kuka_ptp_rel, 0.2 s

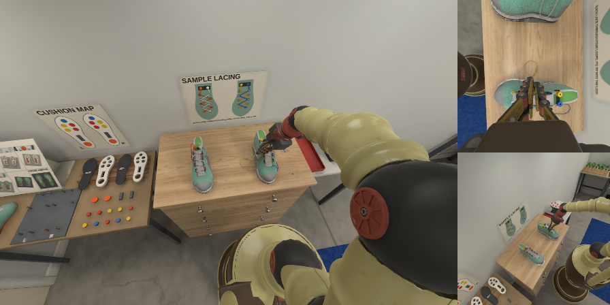R joints 17 -28 51 103 27 46 -128, 471 -37 1098, 28 25 -93, 96 2 29, 2. Torso joints 247. Camera 41 187 1728, 57 -9 -81, -16 -99 0

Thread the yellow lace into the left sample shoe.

PTP_REL {A1 2.02, A2 1.59, A3 0.72, A4 -1.65, A5 1.08, A6 0.08, A7 -3.65}
GRIP(0.0)
